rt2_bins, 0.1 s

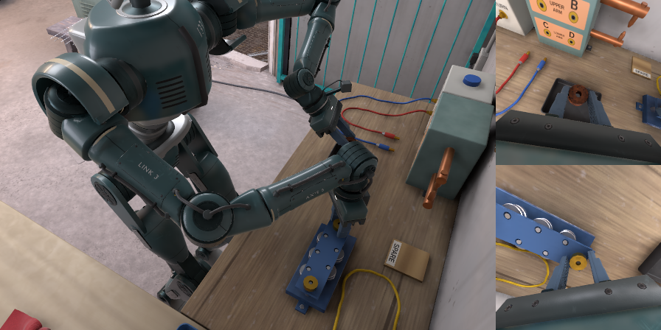R 511 2 63, 0 0 -100, -65 76 0, 36. L 440 234 110, 69 14 -71, 19 -98 -1, 35. Base. Camera 596 -517 768, -37 59 -72, 86 52 -2

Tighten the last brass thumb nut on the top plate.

0 128 128 128 128 128 171 171 128 128 128 128 128 128 255 128 128 128
